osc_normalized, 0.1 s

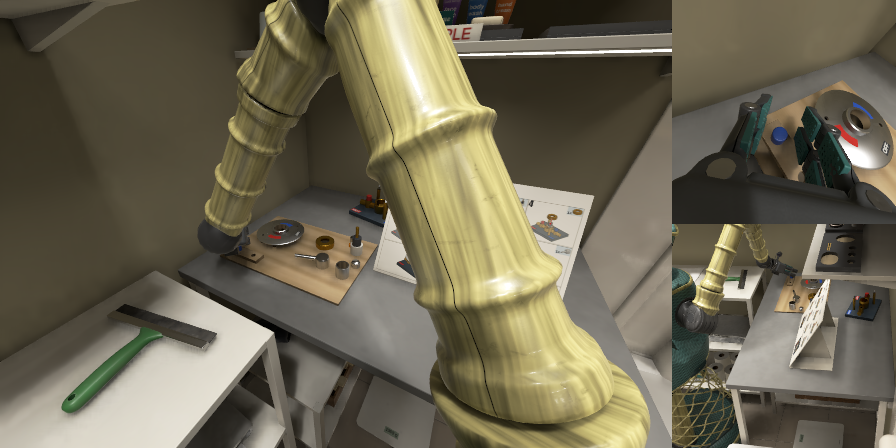R 829 -108 61, 79 -19 -58, -23 -97 0, 42. Base. Head -30 31. Camera 128 -46 494, 74 -43 -52, -51 -86 0

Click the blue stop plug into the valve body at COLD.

[0.004, -0.002, -0.017, 0.000, 0.000, 0.000, 0.25, 0.000, 0.000, 0.000, 0.000, 0.000]
